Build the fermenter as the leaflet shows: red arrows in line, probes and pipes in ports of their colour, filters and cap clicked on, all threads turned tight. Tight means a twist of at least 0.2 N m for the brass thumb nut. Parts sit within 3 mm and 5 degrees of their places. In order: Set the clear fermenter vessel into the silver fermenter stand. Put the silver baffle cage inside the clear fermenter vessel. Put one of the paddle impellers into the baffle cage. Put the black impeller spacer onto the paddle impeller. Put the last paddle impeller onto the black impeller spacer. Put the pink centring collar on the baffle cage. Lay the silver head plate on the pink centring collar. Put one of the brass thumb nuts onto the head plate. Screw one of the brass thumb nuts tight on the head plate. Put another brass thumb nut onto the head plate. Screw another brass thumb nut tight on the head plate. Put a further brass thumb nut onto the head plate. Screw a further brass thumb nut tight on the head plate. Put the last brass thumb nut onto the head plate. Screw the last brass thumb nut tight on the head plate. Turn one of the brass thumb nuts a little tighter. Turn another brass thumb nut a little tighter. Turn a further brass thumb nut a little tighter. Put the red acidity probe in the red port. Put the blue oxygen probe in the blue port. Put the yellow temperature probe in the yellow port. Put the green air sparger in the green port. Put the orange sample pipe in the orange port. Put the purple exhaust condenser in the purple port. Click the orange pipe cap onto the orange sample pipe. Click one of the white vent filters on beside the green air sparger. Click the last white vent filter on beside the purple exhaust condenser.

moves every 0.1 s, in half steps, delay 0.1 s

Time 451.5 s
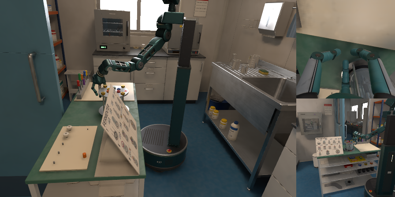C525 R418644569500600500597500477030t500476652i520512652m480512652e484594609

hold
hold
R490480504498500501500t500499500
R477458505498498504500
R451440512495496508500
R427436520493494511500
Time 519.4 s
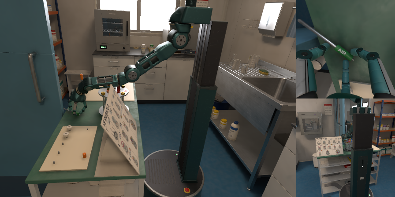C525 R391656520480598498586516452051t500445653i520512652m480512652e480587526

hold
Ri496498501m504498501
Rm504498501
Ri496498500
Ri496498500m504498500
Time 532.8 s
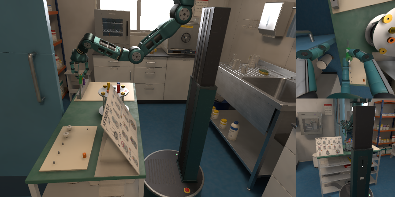C525 R399592527485598510583518448045t500444653i516509656m484509656e485557526

hold
R500500500
hold
hold
R503488514
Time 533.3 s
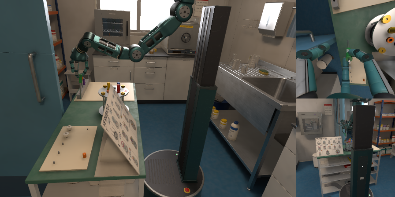C525 R399592527485598510583518448045t500444653i516509656m484509656e485556526

R507476528
R511468540501500503500
R514464542504500505500
R518462544505500508500
R520462543505502508500
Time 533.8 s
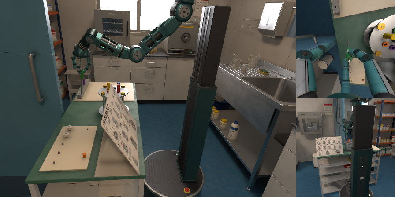C525 R401585534482598511583521448045t500444653i516509656m484509656e487559530

R524466541505502510500
R526466537509500512500
R532468536509500512500
R536468534509500512500
R539470531508500510500
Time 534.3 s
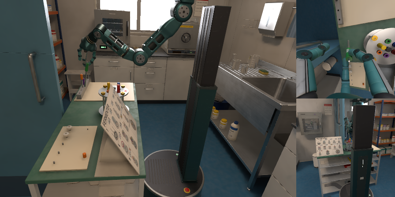C525 R407577544473595516580531449045t500444653i516509656m484509656e492563533

R543474529506500509500
R546478524504500505500
R551482520
R553484514
R556488508498500496500
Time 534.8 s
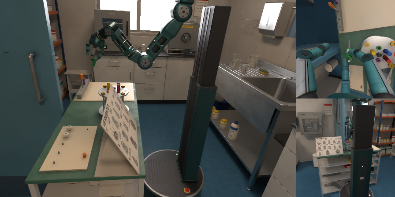C525 R420570551467592520578539451045t500444653i516509656m484509656e501570536

R559494503495500492500
R558496501495500490500
R556500497494500487500
R555502494493500489500
R556506490495500490500
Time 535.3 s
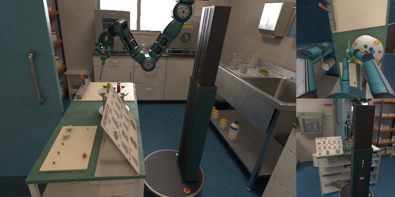C525 R434569551473595516580531449045t500444653i516509656m484509656e505572537

R555506487495500492500
R549506485
R541506487499502497500
R523504493
R508502498499500497500
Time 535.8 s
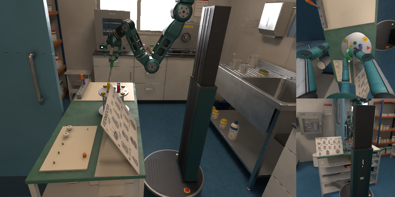C525 R447571548477596514581527448045t500444653i516509656m484509656e510575535

hold
hold
hold
hold
R500500500498498496500
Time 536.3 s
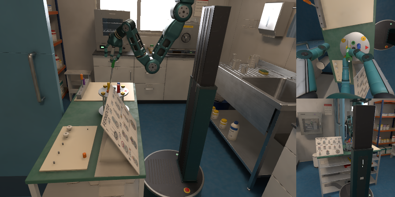C525 R447571548478597514582526448045t500444653i516509656m484509656e510575536

R497502501495498492500
R496502502494496491500
R496504502492496490500
R496502502492496490500
R497504501492496490500
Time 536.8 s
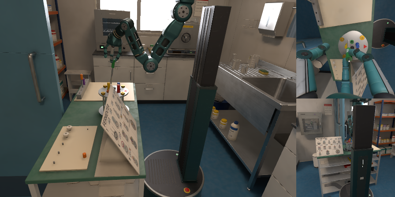C525 R447572548484598509584519449045t500444653i516509656m484509656e507574537

R497504501492496490500
R497502501493496489500
R496502502495496490500
R496502502494496491500
R499502502
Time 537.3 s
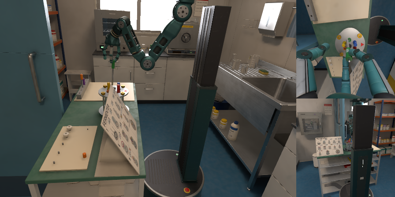C525 R446573549493600503587508451045t500444653i516509656m484509656e503571539

hold
hold
hold
R506504499
R509508496
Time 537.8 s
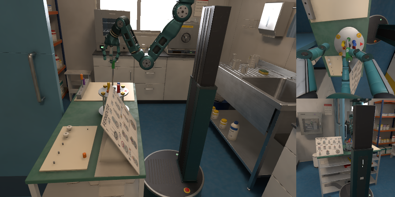C525 R446573549495600501588505452045t500444653i516509656m484509656e502571540

R511510497
R508510498
R504508498
R501504498
hold
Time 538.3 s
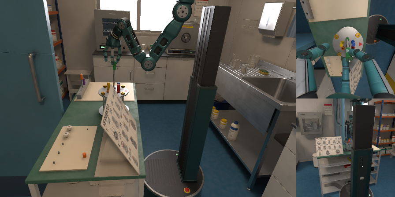C525 R448575548494600501588505452045t500444653i516509656m484509656e505573540

hold
R499504502
R501508503
R501510503
R500510500
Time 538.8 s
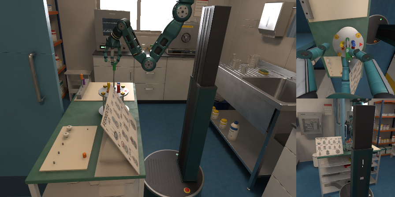C525 R448577548495600501588505452045t500444653i516509656m484509656e506573540

R498512499
R498512499
R500512500
R500510500
R499506502
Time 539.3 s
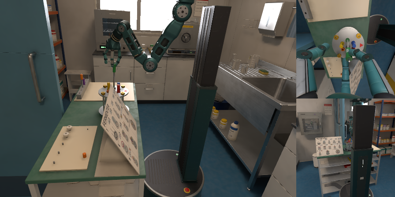C525 R448580548495600501588505452045t500444653i516509656m484509656e508574540

hold
R500500500
hold
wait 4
R497514501499500497500
R494530501500500496500
